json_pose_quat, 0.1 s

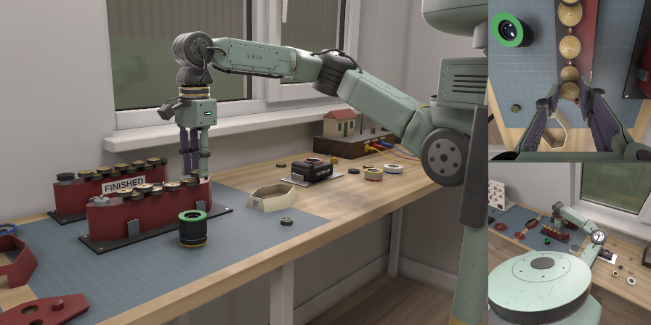R 581 383 893, 0 0 -100, 98 21 0, 31. Base. Camera -202 725 1113, 84 -49 -24, -51 -86 0
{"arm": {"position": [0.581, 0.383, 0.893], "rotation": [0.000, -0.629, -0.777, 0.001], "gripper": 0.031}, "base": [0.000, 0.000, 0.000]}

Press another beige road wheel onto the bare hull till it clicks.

{"arm": {"position": [0.581, 0.383, 0.883], "rotation": [0.001, -0.629, -0.777, 0.000], "gripper": 0.000}}
